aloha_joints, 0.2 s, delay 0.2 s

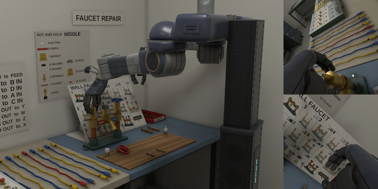R joints 73 94 -86 111 67 -67 51, 490 -304 1092, 0 0 -100, 99 -13 0, 28, tips 15 25 124, 23 68 125, 6 68 125, -10 40 66, -21 39 59. L joints -22 82 -81 26 54 -115 137, 558 -8 1000, 0 0 -100, 6 -100 0, 35, tips 15 -22 124, 24 -72 125, 7 -72 126, -10 -40 66, -21 -40 59. Torso joints 651. Base. Camera -394 1159 1380, 50 -84 -20, -86 -51 0
[-0.387, 1.424, -1.418, 0.458, 0.946, -2.003, 2.394, 0.36, 0.015, -0.022, 0.124, 0.024, -0.072, 0.125, 0.007, -0.072, 0.126, -0.010, -0.040, 0.066, -0.021, -0.040, 0.059, 1.276, 1.632, -1.495, 1.935, 1.168, -1.177, 0.886, 0.29, 0.015, 0.025, 0.124, 0.023, 0.068, 0.125, 0.006, 0.068, 0.125, -0.010, 0.040, 0.066, -0.021, 0.039, 0.059, 0.651, 0.000, 0.000, 0.000]

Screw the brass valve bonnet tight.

[-0.390, 1.424, -1.420, 0.455, 0.944, -2.000, 2.385, 0.26, 0.015, -0.026, 0.124, 0.024, -0.066, 0.125, 0.007, -0.064, 0.126, -0.010, -0.040, 0.066, -0.022, -0.040, 0.059, 1.276, 1.632, -1.496, 1.935, 1.168, -1.176, 0.885, 0.29, 0.015, 0.025, 0.124, 0.023, 0.068, 0.125, 0.006, 0.068, 0.125, -0.010, 0.040, 0.065, -0.022, 0.039, 0.058, 0.651, 0.000, 0.000, 0.000]
